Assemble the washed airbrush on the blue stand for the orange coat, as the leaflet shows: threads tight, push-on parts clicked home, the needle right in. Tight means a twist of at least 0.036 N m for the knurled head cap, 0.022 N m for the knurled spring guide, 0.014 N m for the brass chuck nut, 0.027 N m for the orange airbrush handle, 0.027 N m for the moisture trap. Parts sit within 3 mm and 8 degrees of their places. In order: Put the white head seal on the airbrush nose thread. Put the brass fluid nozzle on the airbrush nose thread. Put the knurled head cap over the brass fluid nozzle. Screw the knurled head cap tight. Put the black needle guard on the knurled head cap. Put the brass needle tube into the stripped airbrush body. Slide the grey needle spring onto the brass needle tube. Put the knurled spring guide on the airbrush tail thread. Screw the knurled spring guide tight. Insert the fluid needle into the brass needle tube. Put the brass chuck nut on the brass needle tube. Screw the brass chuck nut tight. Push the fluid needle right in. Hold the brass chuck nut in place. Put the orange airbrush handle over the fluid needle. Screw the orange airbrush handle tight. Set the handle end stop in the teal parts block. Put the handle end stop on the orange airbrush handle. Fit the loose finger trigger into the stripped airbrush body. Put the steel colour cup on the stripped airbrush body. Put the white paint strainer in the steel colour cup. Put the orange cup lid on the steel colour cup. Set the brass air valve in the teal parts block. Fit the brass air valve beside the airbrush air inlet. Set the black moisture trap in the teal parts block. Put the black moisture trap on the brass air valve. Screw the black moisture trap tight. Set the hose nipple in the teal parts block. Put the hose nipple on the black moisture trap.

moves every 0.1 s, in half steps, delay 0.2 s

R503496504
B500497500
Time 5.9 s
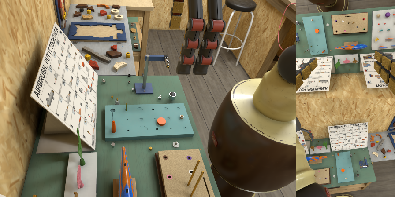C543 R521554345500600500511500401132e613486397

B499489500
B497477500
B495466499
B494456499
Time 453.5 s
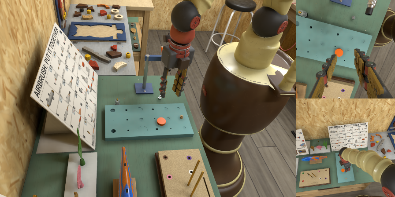C543 R534642414501600501590499543045e597497456

R490574480
R496558489
R499544497
R499522502
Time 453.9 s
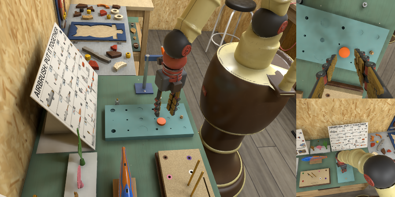C543 R531659407501600501590499543045e585506446

hold
R501496503
hold
R502498501
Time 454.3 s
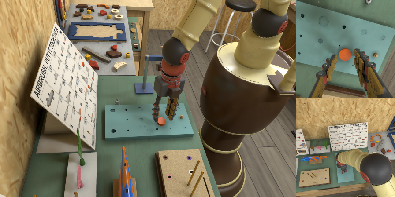C543 R531663407500600500590500543045e582510444

hold
hold
R500498500
hold
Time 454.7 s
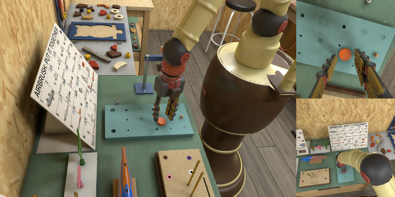C543 R531663407500600500590500543045e582510443

hold
hold
R502506505
R502514505
R502520505
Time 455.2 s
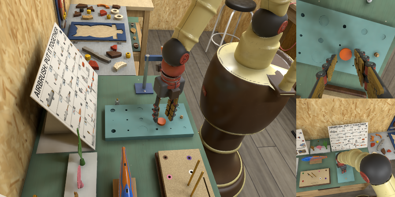C543 R530664407500600500590500543045e582510443

R499516502
R501510503
hold
R504498502
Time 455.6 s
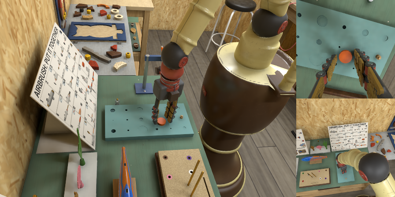C543 R530667407500600500590500543045e580512442

R504498502499500502483
hold
hold
R501496503
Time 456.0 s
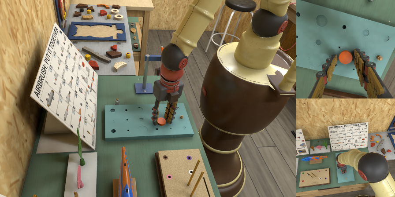C543 R530668407500600500590500543045e580513442

hold
hold
hold
R502496501500500500491
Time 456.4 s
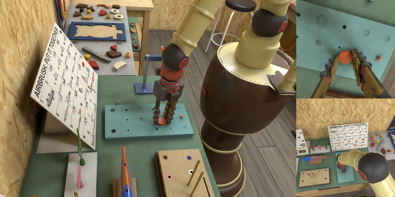C543 R530668407499600500590500543034e580513442

hold
hold
hold
hold
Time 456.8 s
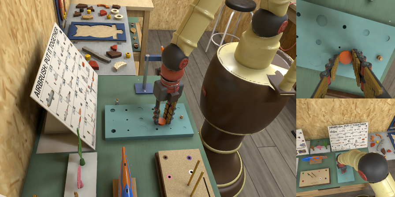C543 R530668407500600500590500543033e580513442

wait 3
R503496504
hold
R503496504
hold
hold
R503478504
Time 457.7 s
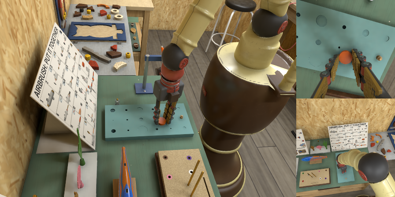C543 R530668407500600500590500543033e580512442

R502456505
R502432514
R503418526
R505406537
R504402548
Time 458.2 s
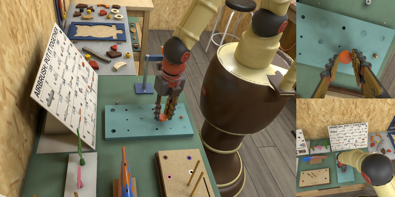C543 R531661408499600500590501543033e584508445

R505400555501500498500
R505400560
R507404565
R505408571
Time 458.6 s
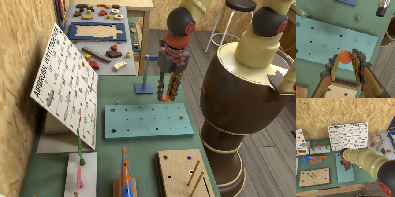C543 R531642417499600499590501543033e595498456

R507414576
R507416580
R509426584
R507438585
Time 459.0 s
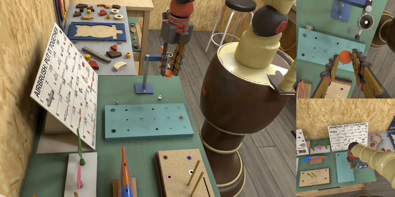C543 R532624431499600499590501543033e608491468

R507466579
R505492569
R504518544
R501530521
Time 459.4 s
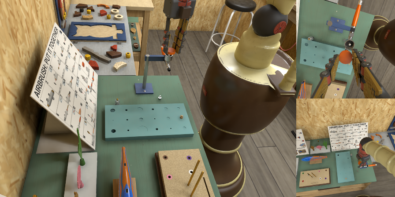C543 R534612447500600499590501543033e618488476

R502524505
hold
hold
hold
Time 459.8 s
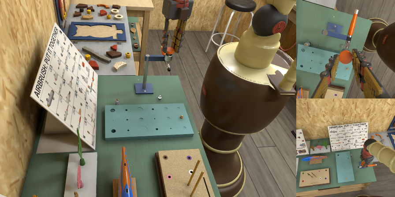C543 R534617452500600500590500543033e617488476

hold
R499500502
R500502500
R502504501
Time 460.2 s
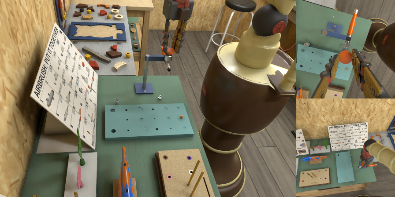C543 R534617452500600500590500543033e617488476

R502506501
R504506502
R504504502
R503502504
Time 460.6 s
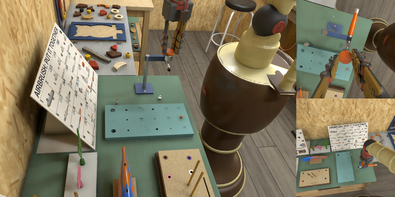C543 R534618452500600500590500543033e616488475

R501502503
R501502503
R501502503
R501502503
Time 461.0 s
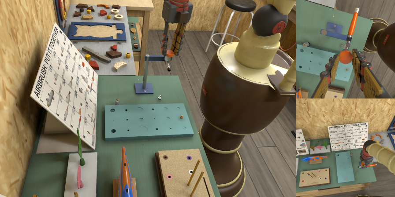C543 R534619452500600500590500543033e615489475

R502502501
R504504502
hold
R503506504
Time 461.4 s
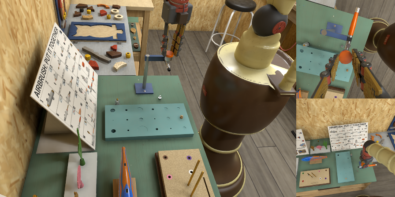C543 R534620452500600500590500543033e615489475

hold
hold
hold
R501506503
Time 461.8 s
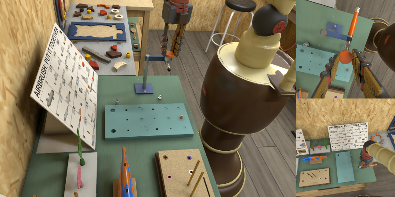C543 R534620452500600500590500543033e615489475

R501510503
hold
R503512504
hold
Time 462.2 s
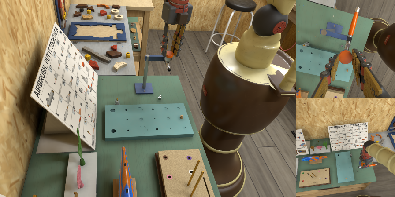C543 R534620452500600500590500543033e614489475

hold
R503506504
R503500504500500500515
R503500504500500500510
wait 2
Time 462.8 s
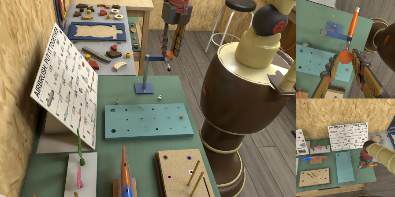C543 R534620452500600500590500543033e614489475

R503498504
hold
hold
hold
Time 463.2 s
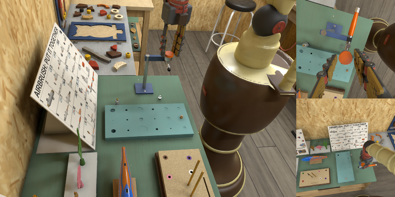C543 R534621452500600500590500543043e614489475

hold
R500476500
R494456495
R471452478
R449470458
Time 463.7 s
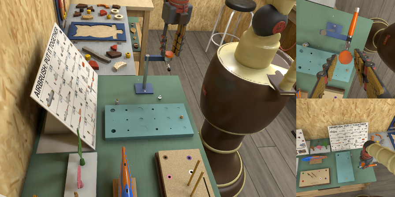C543 R534620452500600500590500543043e615489475

R426494441498500499500
R419514433
R421530432
R425534434
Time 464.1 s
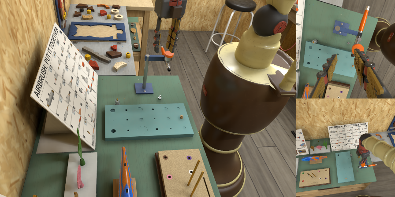C543 R524613444500600500590500543043e609489472

R426538437499500502500
R425542438
R425544443
R429542449
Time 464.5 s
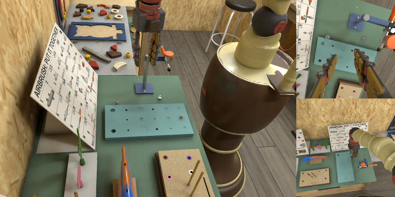C543 R508620430501600500590499543043e591496463

R435536459
R446528470
R467514485
R489502495
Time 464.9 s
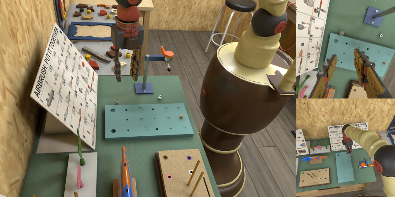C543 R493629419501600501590499543043e576506455

hold
hold
hold
B500503500
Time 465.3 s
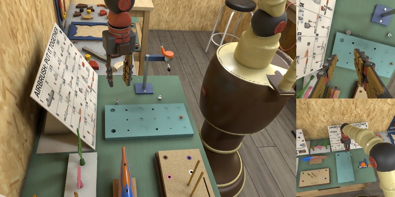C543 R488631416500600500590500543043e572509453

B501513500
B502526500
B503539500
B504550500
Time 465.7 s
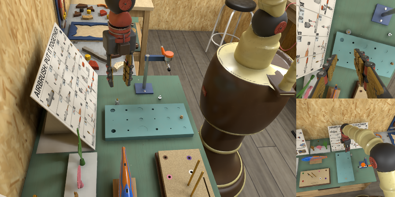C543 R488631415500600499590500543043e572509451

B505558500
B505561500
B505561500
B505557500
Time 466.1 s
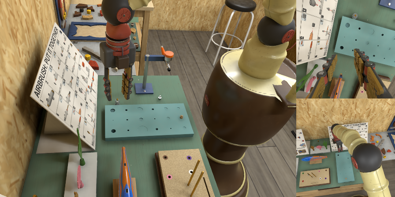C543 R489631396500600500590500543043e572509432

B504549500
B503538500
B502525500
hold
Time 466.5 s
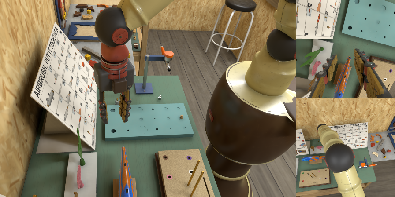C543 R489632372500600500590500543043e573509410

hold
hold
hold
hold
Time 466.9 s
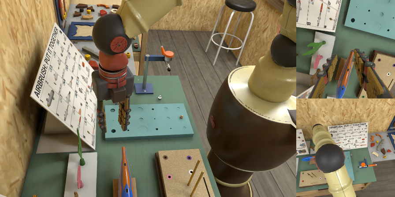C543 R489631367500600500590500543043e573508404

hold
hold
hold
R502494501500502500500
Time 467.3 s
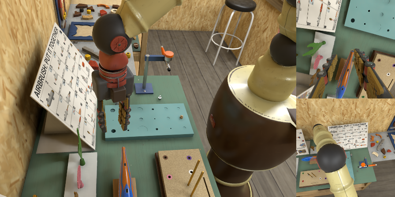C543 R489632366500600500590500543043e572509403

R493482486497516501500
R484466468492534503479
R469450448489554506500
R460446435486570507500
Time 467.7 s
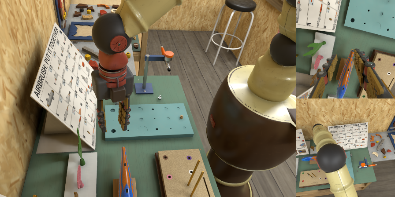C543 R488631366500600499592500539043e572509403

R441454424483584508500
R428476422481590509500
R419510427481588509500
R420538436482584509500
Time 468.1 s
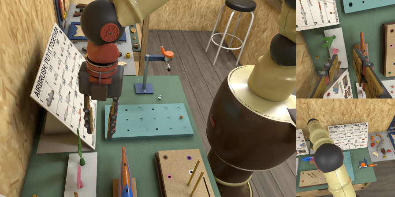C543 R480621353494599492600506494035e571510400

R424564451485574508500
R427576462484566510500
R433586473487558509500
R440592481487552509500
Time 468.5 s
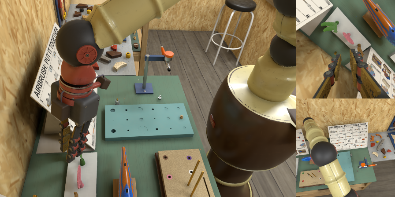C543 R463628339483598488579507439022e563520393

R447596486489546510500
R453596491489542510500
R462586496491538509500
R471576500492534507500
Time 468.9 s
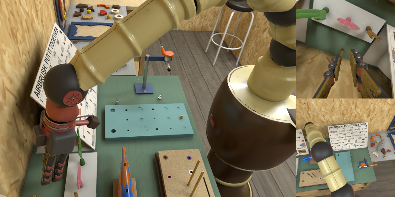C543 R450646334473596488550504414022e553534387

R478560499495524506500
R486544502496514505500
R492522503
hold
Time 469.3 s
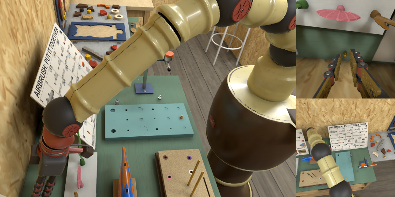C543 R443663332467594491529501404022e548546383

hold
hold
hold
R496510500
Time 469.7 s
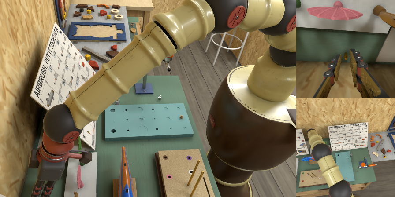C543 R442666332466593491526500404022e547548383

R492522498
R490528498
R492520498499500502500
R497510501
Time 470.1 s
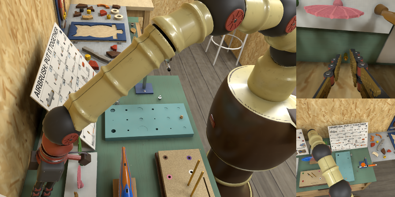C543 R441668332466594491526500404022e546551382

R501502503
R501496503
R501496503500500500486
hold
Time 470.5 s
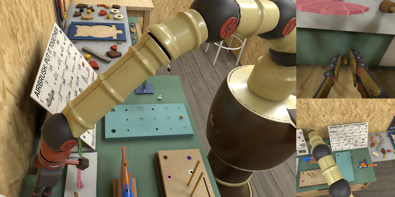C543 R440672331465593491526500404022e545554381

hold
hold
hold
hold
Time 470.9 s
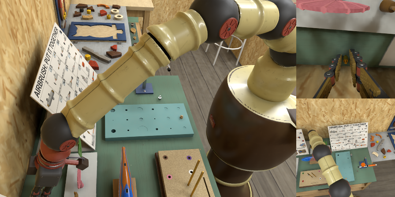C543 R439672331465593491526500404017e544554381

hold
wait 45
R509476504
R519456507
R528428506501502494500
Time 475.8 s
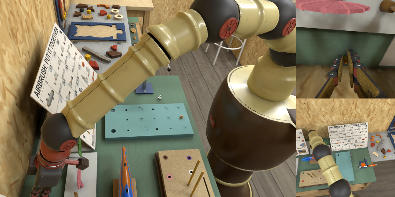C543 R439672331465593491526500404011e544554381

R540416508503502484500
R546402506505502480500
R556398508505502480500
R563396512504502482500
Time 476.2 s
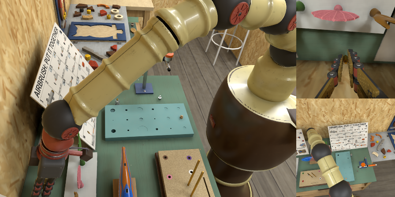C543 R443663332468594491526500403011e548545383

R572398516503502484500
R584408524503500484500
R589420531504500482500
R596442545506500483500
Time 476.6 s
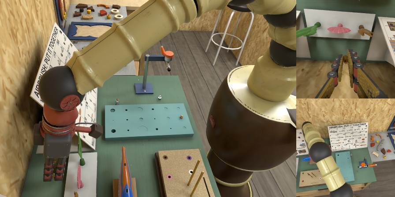C543 R454643334479598494524499403011e556531386

R599466557506500483500
R600486569505500485500
R593498579503498488500
R589508588502498490500
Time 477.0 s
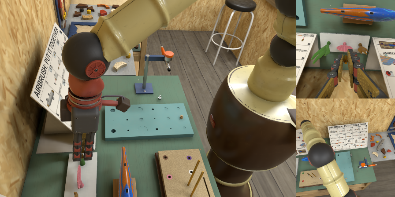C543 R472630341489599497524500403011e566517392

R583512592502498490500
R579510592
R570506590503498493500
R562500580
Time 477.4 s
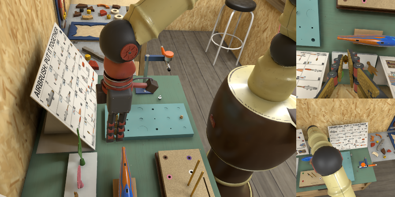C543 R492630359496600498525499403011e576507401

R550500568
R530498540
R512498517
hold
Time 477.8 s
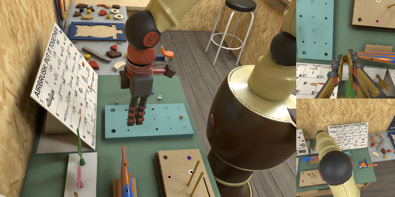C543 R504632375499600499526500404011e584501409

R502498501
hold
B500497500
B499487500
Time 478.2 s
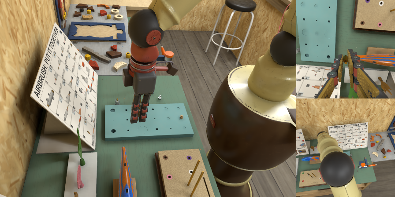C543 R506632377499600500526500404011e585501410

B498472500
B496458500
B495447500
B495439500
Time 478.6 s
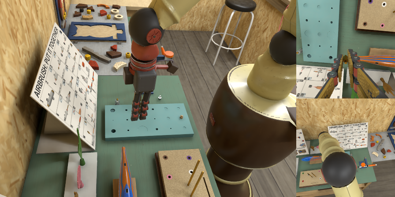C543 R506632381499600501526501404011e585501415

B495436500
B495438500
B495443500
B496452500
